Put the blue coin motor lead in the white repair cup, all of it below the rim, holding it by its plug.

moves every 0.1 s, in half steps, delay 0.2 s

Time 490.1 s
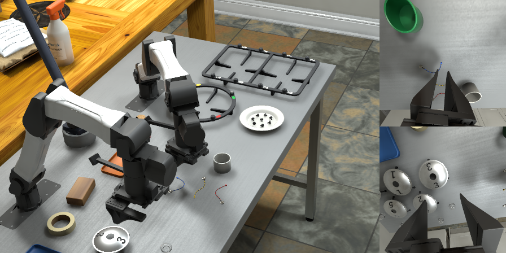C536 R443769530499600502552499586075 L472784591501600497567502574020

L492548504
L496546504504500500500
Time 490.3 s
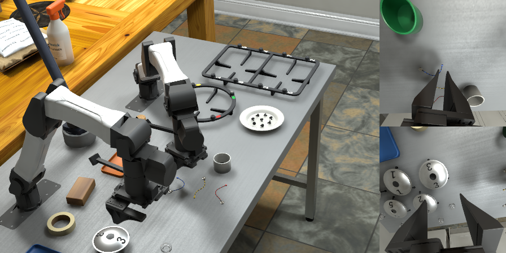C536 R443769530499600502552499586075 L471787591501600498567501574017

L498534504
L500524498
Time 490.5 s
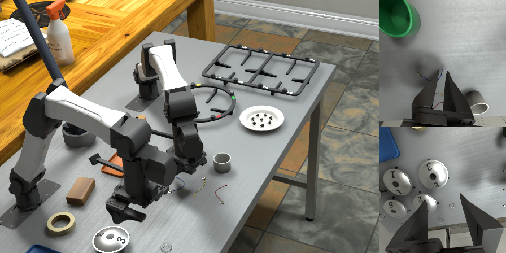C536 R443769530499600502552499586075 L471792591501600500567500574017

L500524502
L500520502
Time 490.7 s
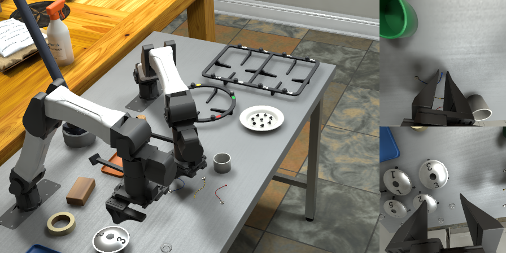C536 R443769530499600502552499586075 L471795591500600500567500574017

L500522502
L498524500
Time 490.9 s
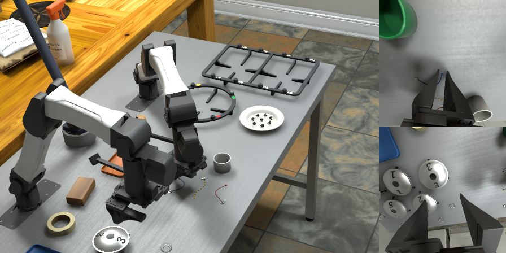C536 R443769530499600502552499586075 L471795591501600499567500574017

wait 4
L500522500502500498483
hold
hold
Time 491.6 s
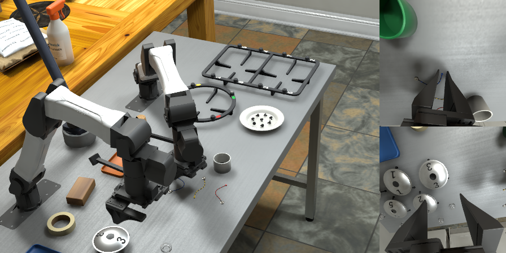C536 R443769530499600502552499586075 L471795591501600499567500574017

hold
L504522506
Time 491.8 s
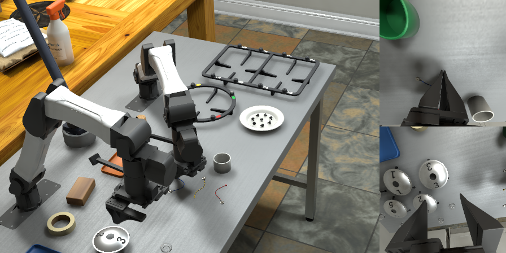C536 R443769530499600502552499586075 L470795590501600498567501574003

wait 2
L504506502502500498500
L506488500498500496500
L500472496494500496500
L499454490490498495500
L497434484486498493500
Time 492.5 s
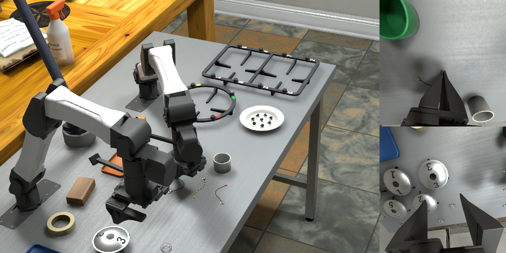C536 R443769530499600502552499586075 L470794591501600498567501574003

L493418476482500493500
L490406467476500493500
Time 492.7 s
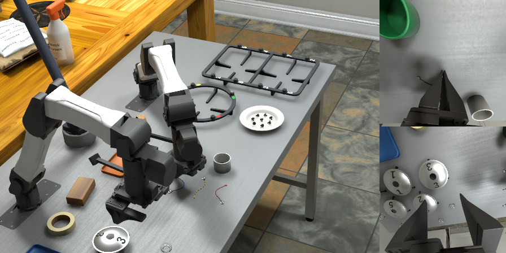C536 R443769530499600502552499586075 L470793590501600497567501574003

L492404469477500491500
L507404484479500491500
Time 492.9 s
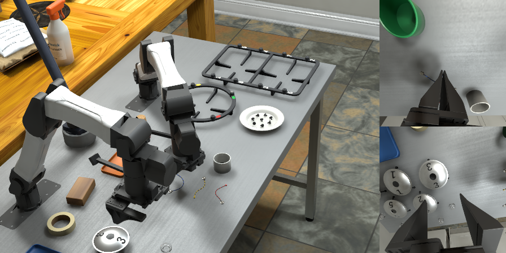C536 R443769530499600502552499586075 L470788589502600494567503574003

L526408500481500491500
L539418518486500491500
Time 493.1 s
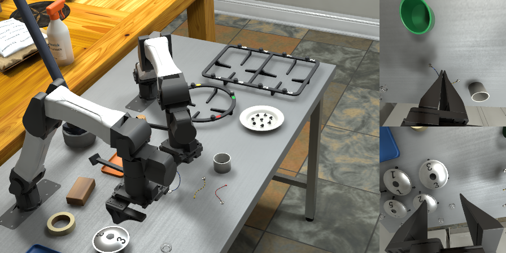C536 R443769530499600502552499586075 L469780586504599487567507574003

L554428531490500491500
L570436542
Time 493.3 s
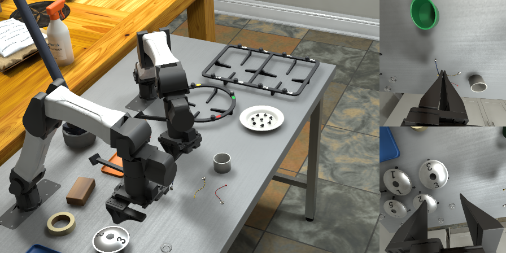C536 R443769530499600502552499586075 L471773585506598481567510573003

L577440547492500494500
L579446547
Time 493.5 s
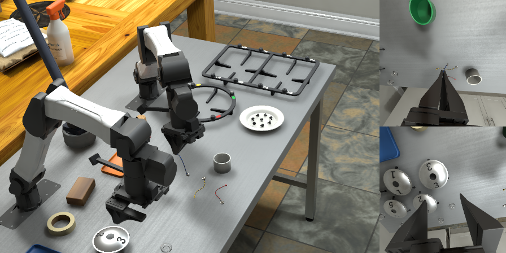C536 R443769530499600502552499586075 L475768588508598479568510573003

L574456544494500496500
L566478540498502500500
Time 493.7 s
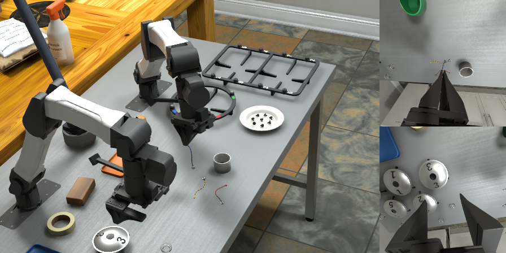C536 R443769530499600502552499586075 L483764592510597478567510573003

L556494535502502502500
L543498527
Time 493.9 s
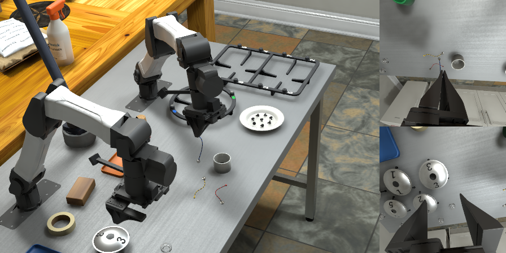C536 R443769530499600502552499586075 L491762596511597477567509573003

L529500516
L519502509
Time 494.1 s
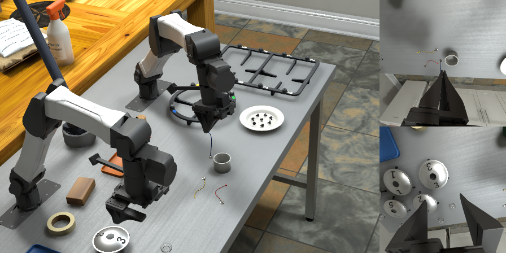C536 R443769530499600502552499586075 L496761599511597478568509573003

L512502505
hold
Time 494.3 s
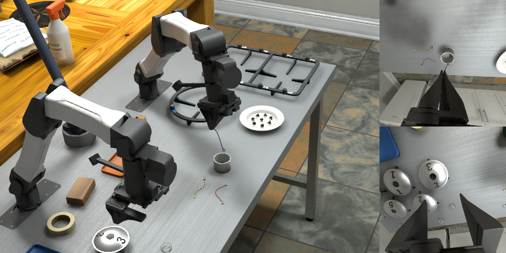C536 R443769530499600502552499586075 L499761601511597478568509573003

hold
hold
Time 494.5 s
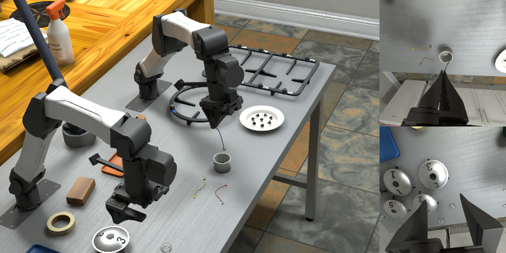C536 R443769530499600502552499586075 L500761602511597478568509573003

hold
hold
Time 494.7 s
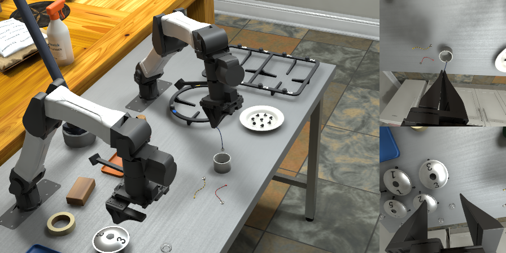C536 R443769530499600502552499586075 L501760602511597478568509573003

hold
hold
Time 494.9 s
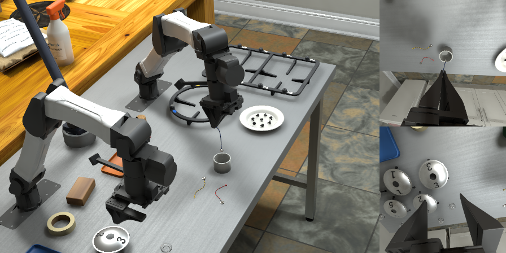C536 R443769530499600502552499586075 L501760602511597478568509573003

hold
hold
